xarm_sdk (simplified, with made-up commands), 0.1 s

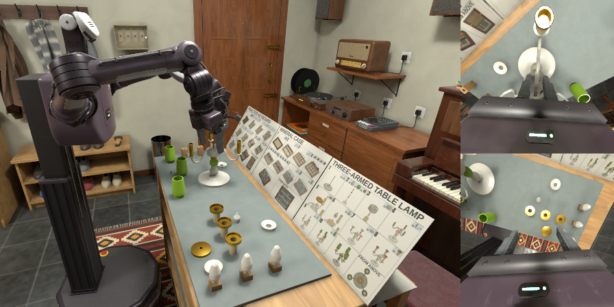R 527 -366 366, 18 11 -98, 53 -85 0, 80. L 601 12 204, 0 1 -100, -49 -87 -1, 23. Base. Camera 450 -1202 714, 15 90 -41, 99 -16 1
right.set_servo_cartesian([527.2, -365.8, 365.9, 180.0, -12.3, 32.1])
right.set_gripper_position(621)
left.set_servo_cartesian([600.9, 11.6, 204.3, -179.6, 0.0, -29.1])
left.set_gripper_position(174)
base.move(0.0, 0.0, 0.0)

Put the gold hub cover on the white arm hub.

right.set_servo_cartesian([517.5, -381.6, 342.1, 180.1, -11.3, 34.0])
right.set_gripper_position(698)
left.set_servo_cartesian([598.9, 19.2, 231.0, -179.6, 0.1, -29.1])
